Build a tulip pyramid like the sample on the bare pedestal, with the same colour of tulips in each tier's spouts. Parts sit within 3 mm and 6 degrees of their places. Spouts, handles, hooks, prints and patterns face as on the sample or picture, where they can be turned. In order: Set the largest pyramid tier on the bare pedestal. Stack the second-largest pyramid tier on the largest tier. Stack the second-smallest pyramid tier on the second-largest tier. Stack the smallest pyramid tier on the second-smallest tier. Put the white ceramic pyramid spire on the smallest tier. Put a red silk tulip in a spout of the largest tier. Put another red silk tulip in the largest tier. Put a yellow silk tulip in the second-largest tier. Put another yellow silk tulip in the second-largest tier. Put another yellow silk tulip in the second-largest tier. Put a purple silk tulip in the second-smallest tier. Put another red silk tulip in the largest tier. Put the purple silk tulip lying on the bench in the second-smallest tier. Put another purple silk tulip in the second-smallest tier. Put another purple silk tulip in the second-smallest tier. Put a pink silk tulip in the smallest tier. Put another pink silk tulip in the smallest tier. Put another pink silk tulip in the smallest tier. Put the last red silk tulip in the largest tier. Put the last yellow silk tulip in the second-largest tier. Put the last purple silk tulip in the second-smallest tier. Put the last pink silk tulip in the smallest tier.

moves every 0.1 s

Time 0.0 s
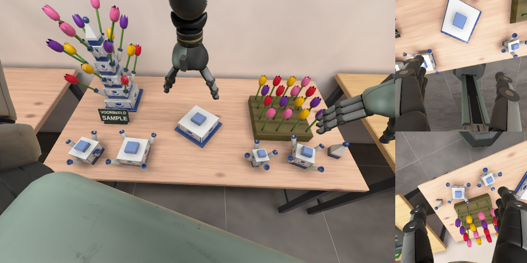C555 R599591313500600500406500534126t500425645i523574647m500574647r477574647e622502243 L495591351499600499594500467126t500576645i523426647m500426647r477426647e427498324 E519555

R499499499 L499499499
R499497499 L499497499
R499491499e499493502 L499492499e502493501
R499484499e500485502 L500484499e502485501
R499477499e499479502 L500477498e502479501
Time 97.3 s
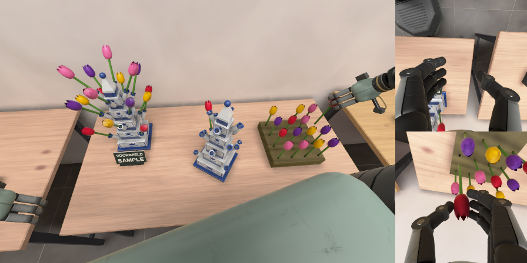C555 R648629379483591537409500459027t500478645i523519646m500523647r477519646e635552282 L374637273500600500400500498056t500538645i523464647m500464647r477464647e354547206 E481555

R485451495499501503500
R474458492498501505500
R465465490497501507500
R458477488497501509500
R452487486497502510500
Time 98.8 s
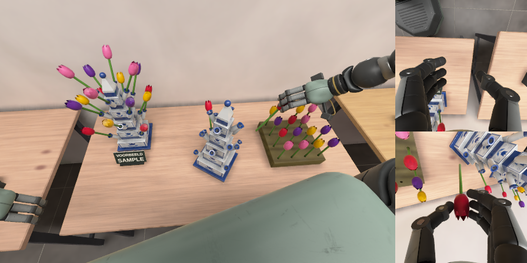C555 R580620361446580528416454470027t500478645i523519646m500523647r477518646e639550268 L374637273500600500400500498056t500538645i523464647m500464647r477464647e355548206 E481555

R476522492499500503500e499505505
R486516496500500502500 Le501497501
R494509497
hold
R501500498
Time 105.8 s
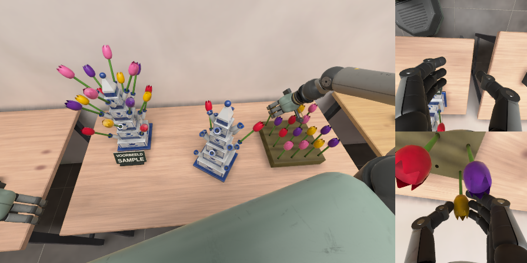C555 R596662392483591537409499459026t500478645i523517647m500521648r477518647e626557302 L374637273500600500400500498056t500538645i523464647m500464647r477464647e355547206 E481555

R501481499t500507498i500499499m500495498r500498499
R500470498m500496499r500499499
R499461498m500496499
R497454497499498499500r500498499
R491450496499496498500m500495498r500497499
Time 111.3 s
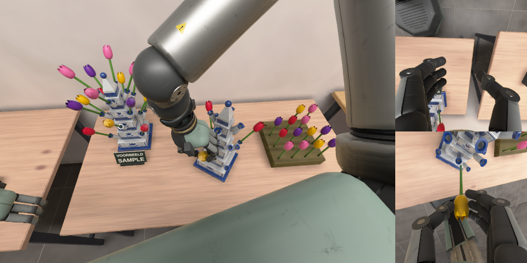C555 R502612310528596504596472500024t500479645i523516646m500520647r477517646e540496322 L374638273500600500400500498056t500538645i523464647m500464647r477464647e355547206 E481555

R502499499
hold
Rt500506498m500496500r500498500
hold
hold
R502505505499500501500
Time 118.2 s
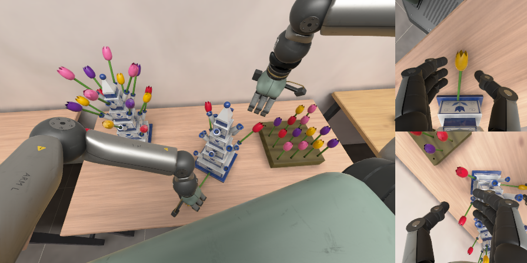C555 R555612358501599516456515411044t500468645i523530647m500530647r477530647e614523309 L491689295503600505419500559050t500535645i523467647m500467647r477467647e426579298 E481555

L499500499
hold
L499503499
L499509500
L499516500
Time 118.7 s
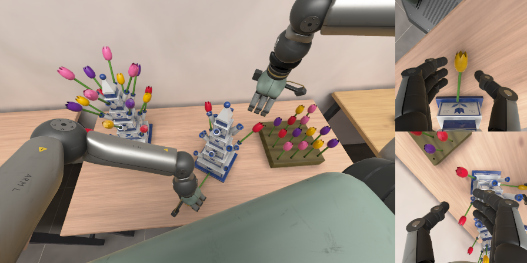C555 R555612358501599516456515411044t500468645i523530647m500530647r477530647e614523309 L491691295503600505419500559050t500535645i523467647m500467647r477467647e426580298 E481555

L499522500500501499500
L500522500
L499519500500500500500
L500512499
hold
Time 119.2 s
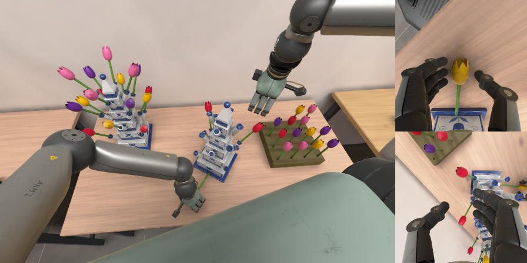C555 R555612358501599516456515411044t500468645i523530647m500530647r477530647e614523309 L491701296503600504419500559050t500535645i523467647m500467647r477467647e427586295 E481555

L500500499
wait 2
Lt500496500i500504500m500504500r500504500
Lt500493500i500507500m500508500r500507500
Lt500490500i500510500m500510500r500510500
Lt500488500i500511500m500511500r500511500
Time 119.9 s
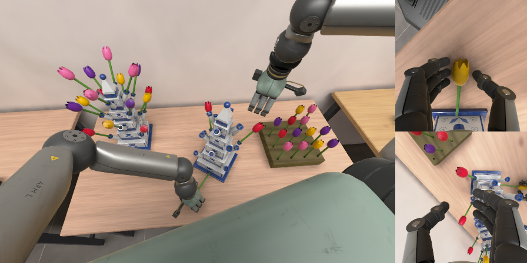C555 R555612358501599516456515411044t500468645i523530647m500530647r477530647e614523309 L491702296504600505419500559038t500529645i523473647m500474647r477473647e427586295 E481555

Lt500488500i500512500m500511500r500512500
Lt500497499i500502499m500502499r500502499
Lt500496498i500500499m500504498r500500499
Lt500493497i500501499m500506498r500500499
L498495497i500502499m500506498
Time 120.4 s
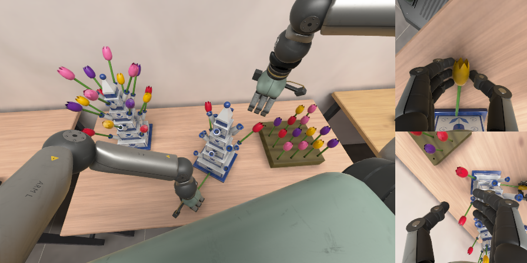C555 R555612358501599516456515411044t500468645i523530647m500530647r477530647e614523309 L491702296504600505419500559028t500523645i523480646m500477647r477480646e427586295 E481555

L496487495t500492498i500504499m500508498r500503499
L494475493498498498500e486484504
L493463490496496495500m500509498e476477504
L492459491494494492500r500502500
L494461495491491490500
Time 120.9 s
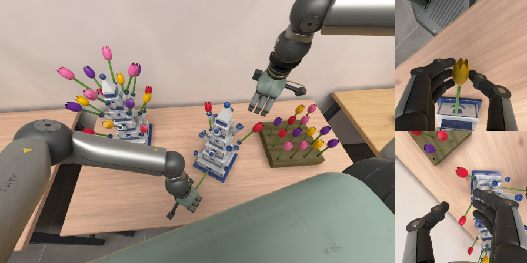C555 R555612358501599516456515411044t500468645i523530647m500530647r477530647e614523309 L488687292510599500417509554026t500522644i523481646m500478647r477483645e416578296 E481555

L497467499489490489500
L499473501489490488500
L500476502489490487500
L500477501490490488500
L499478501490490488500
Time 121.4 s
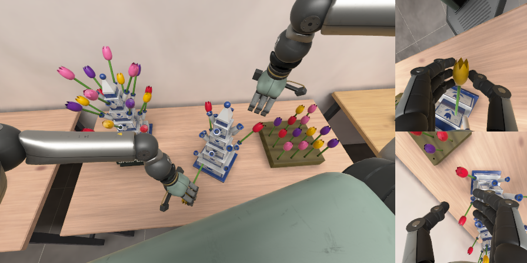C555 R555612358501599516456515411044t500468645i523530647m500530647r477530647e615523309 L488672292533593484413536533025t500522644i523481646m500479647r477483646e398573290 E481555

L499478501489490488500
L499478501489490488500e478498485
L500477502490490488500
L500478502490490488500
L500478500489490488500
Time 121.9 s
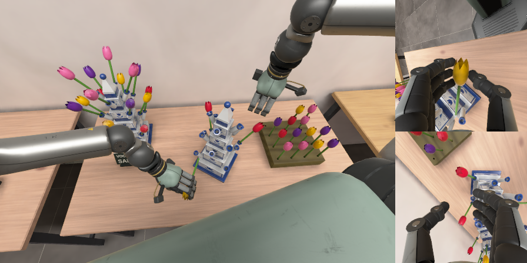C555 R555612358501599516456515411044t500468645i523530647m500530647r477530647e615523309 L489659294556579475420559507025t500522644i523481646m500479647r477483646e386573281 E481555

L499478501489490487500
L500478501490490488500
L500478501490490488500
L500478500489490488500
L500478501489490488500
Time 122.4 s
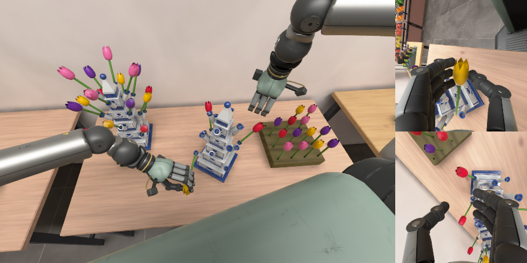C555 R556612358501599516456515411044t500468645i523530647m500530647r477530647e615523309 L490647295577559474436574479025t500521644i523481646m500479647r477483646e377577270 E481555

L501478501489490488500
L502478502489491488500
L502478502489491488500e493508484
L501479502488491488500e494509484
L502478502488491488500e495511484
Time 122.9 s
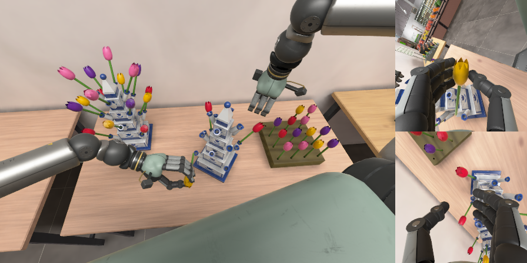C555 R556612358501599516456515411044t500468645i523530647m500530647r477530647e615523309 L491634297591535478459578453025t500521644i523481646m500479647r477483646e373582261 E481555

L503478503488492488500e497512485
L503478504487492488500e499513486
L504479505486493489500e500513488
L505478505486494489500e502513491
L507479507486496489500
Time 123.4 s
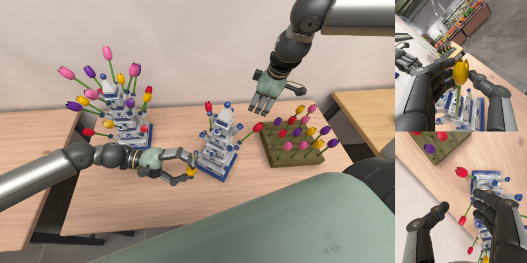C555 R556612358501599516456515411044t500468645i523530647m500530647r477530647e615523309 L494622300598510486482568429025t500521644i523481646m500479647r477483646e372589253 E481555

L508480509485498489500r500502499
L510482511485499489500
L510486512486499491500
L509493512488500492500
L508501510491500494500
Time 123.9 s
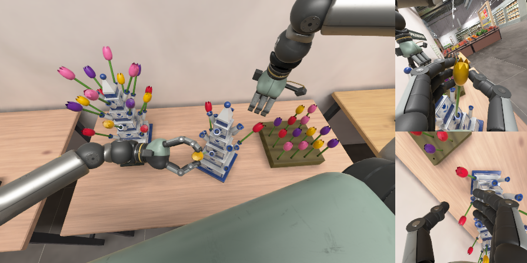C555 R556612358501599516456515411044t500468645i523530647m500530647r477530647e615523309 L499614306599490488494549413025t500522644i523481646m500479647r477484645e378597255 E481555

L505503507
L502501502499499499500
L500500499
hold
hold
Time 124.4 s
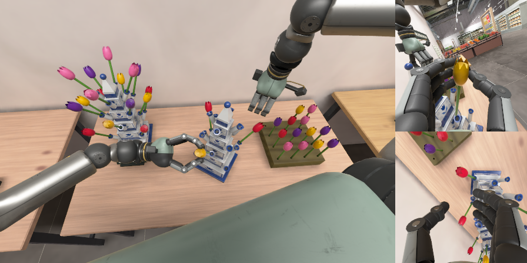C555 R556612358501599516456515411044t500468645i523530647m500530647r477530647e615523309 L500615309598486489496545411025t500522644i523481646m500479647r477484645e380600255 E481555

L502507501499501499500
L504515503499501498500
L505517504499501499500
L504515505
L503513505
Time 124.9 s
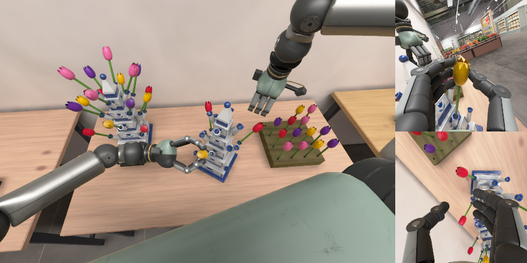C555 R556612358501599516456515411044t500468645i523530647m500530647r477530647e615523309 L502621311598485488495544410025t500522644i523481646m500479647r477484645e385602258 E481555

L502511504
L503510503
L503510504
L503510504
L502510504
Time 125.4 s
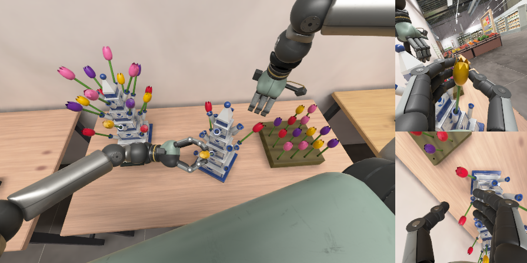C555 R556612358501599516456515411044t500468645i523530647m500530647r477530647e615523309 L504628314598485488495544410025t500522644i523482646m500479647r477484645e389604261 E481555

L502509503
L502507503
L500504501
hold
hold
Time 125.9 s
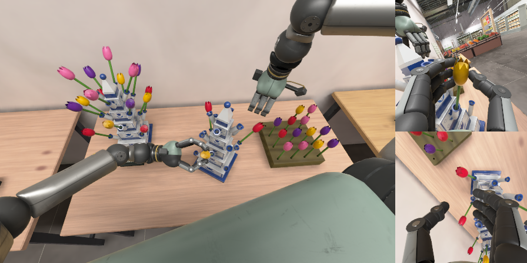C555 R555612358501599516456515411044t500468645i523530647m500530647r477530647e615523309 L505631315598485488495544410025t500522644i523482646m500479647r477484645e391605263 E481555

Li500503500m500509498
L500499499500500499500t500495499i500502500m500507498r500501500
Lt500498500i500501500m500502500
Lt500500499i500499500m500499500r500499500
Lt500500499
Lt500501500i500498500m500499500r500498500
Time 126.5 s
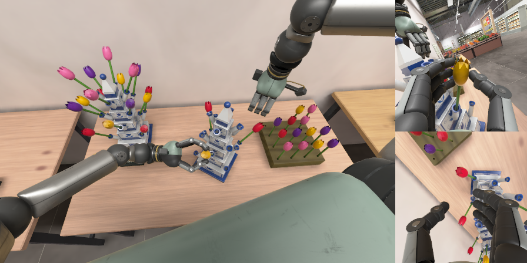C555 R555612358501599516456515411044t500468645i523530647m500530647r477530647e615523309 L505631315598484488496544410028t500523644i523481646m500477647r477483645e391605263 E481555

Lt500501500m500499500
Lt500503500i500497499m500497499r500497500
Lt500508500i500493500m500493499r500491500
Lt500510500i500489500m500491499r500488501
Lt500512500i500487501m500490500r500486501
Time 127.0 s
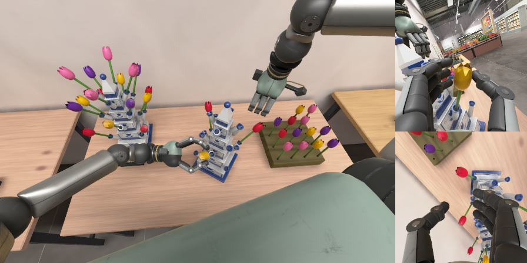C555 R555612358501599516456515411044t500468645i523530647m500530647r477530647e615523309 L505631315598484488496544410037t500528645i523476646m500473647r477477646e391605263 E481555

Lt500508500r500489501
hold
Lm500498500
hold
Li500499500
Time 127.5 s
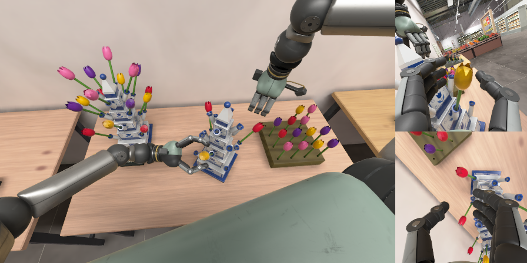C555 R555612358501599516456515411044t500468645i523530647m500530647r477530647e615523309 L505631315598484488496544410055t500537645i523465647m500465647r477465647e391605263 E481555

hold
hold
R505502501500503501500 L491501499
R511505505501507501500 L481502500
R519508508502511502500 L470502499501500502500
R525510511503513503500e516523490 L461502496501501504500
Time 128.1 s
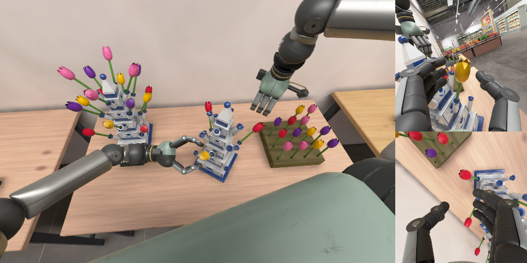C555 R560615361501599517447515416044t500468645i523530647m500530647r477530647e618526307 L498632316598485488495544411055t500537645i523464647m500464647r477465647e388603262 E481555

R529512513504515503500e518529488 L455501489502502508500e471473492
R532513514504517503500e516529487 L453499483503502511500e466466489
R533514515504518504500e514526487 L451497480504502512500
R533514515504518504500e512522487 L451497478504502513500
R532513515505517503500e510519488 L453497478504503514500
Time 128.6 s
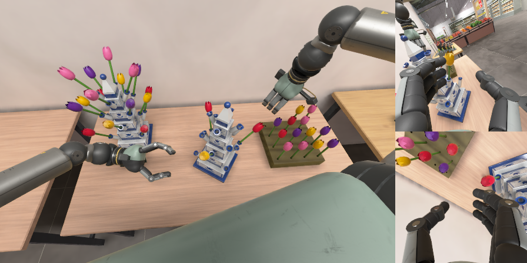C555 R578623369500597523423515438044t500468645i523530647m500530647r477530647e627541299 L472633308599506485484547413055t500537645i523464647m500464647r477465647e370585254 E481555

R533513515505518503500 L453497478504503514500
R532513515504518504500 L453496478504503514500
R532514515504517504500 L452497477504503514500
R532514515504517503500 L453497477504503514500
R533513515504517503500 L454497478504502514500
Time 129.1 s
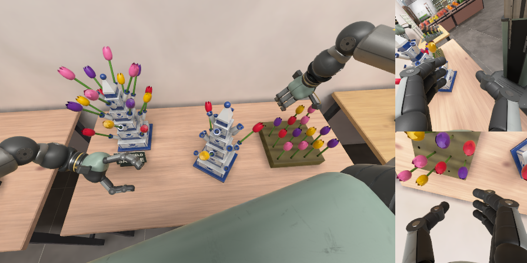C555 R594630377502596529408513464044t500468645i523530647m500530647r477530647e631548294 L449632298594530483470548417055t500537645i523464647m500464647r477465647e359567242 E481555

R532513515504517504500 L454497478504503515500
R532513515504517504500 L454497477504503515500
R532514515504518503500 L454497478504503514500e494478480
R532514515504518503500 L454498478503503514500e496480482
R532515515505517503500 L453497478503503514500
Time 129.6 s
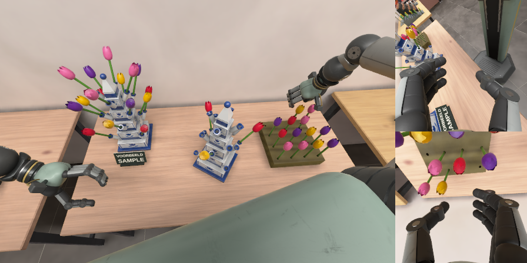C555 R613638386506594535400507498044t500468645i523530647m500530647r477530647e631549294 L423631286582555483454544423055t500537645i523464647m500464647r477464647e354554228 E481555

R531517515505517504500 L454497478504503514500
R530523514504516504500 L457498479503502514500
R527529512503514503500 L461498481503502513500
R516533507502509501500 L469499485502502510500
R505534502e492513512 L479499490501502507500e500499496
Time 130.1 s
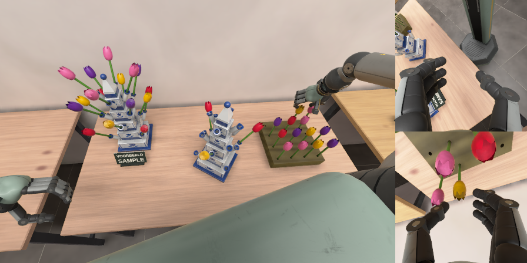C555 R629653395511592538404500527044t500468645i523530647m500530647r477530647e627551301 L399630276565575485442536427055t500537645i523464647m500464647r477464647e354550216 E481555

R500529499e494513509 L489500495e500497500
R500524498e494511507 L497500497
R499511499e497507503
R499502498e499502501 L500499499
Re499499501
